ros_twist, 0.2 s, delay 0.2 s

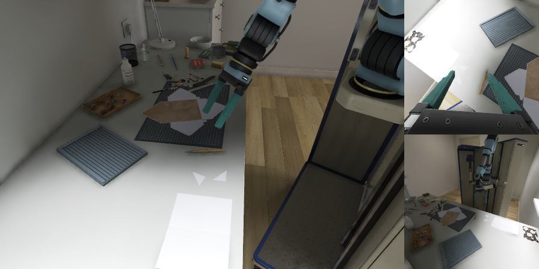R 488 -463 909, 50 -22 -84, -55 -82 -12, 80. Camera 976 -152 1298, -64 -46 -62, -58 81 0

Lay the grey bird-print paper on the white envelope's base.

twist: {linear: {x: -0.175, y: -0.204, z: -0.016}, angular: {x: 0.00, y: 0.11, z: -1.00}}
gripper: {position: 0.080}
